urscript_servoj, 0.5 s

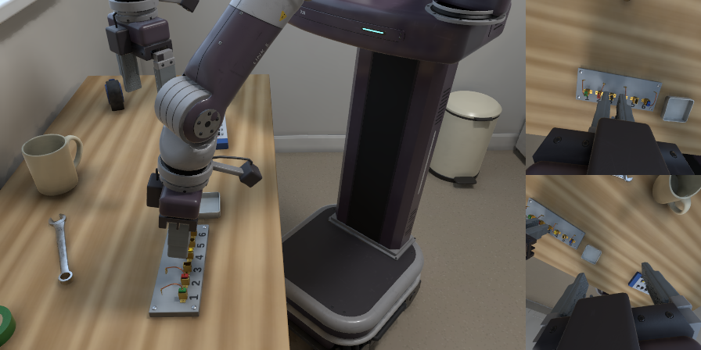R joints -9 42 6 89 0 42 9, 513 -118 936, 0 0 -100, 0 -100 0, 94. L joints -10 73 11 50 9 39 -41, 615 67 789, 12 -12 -99, -71 -71 0, 15. Torso joints 717. Camera 852 469 1245, -58 -56 -59, -69 72 0
servoj([-0.1551, 0.7368, 0.1073, 1.5590, -0.0010, 0.7386, 0.1563]) # right
rq_move(0) # right
servoj([-0.1792, 1.2690, 0.1855, 0.8761, 0.1550, 0.6721, -0.7234]) # left
rq_move(214) # left
set_torso([0.717])

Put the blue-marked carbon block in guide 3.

servoj([-0.1553, 0.7384, 0.1068, 1.5571, -0.0010, 0.7393, 0.1564]) # right
servoj([-0.3009, 1.1230, 0.3070, 1.0677, 0.1673, 0.4991, -0.6280]) # left
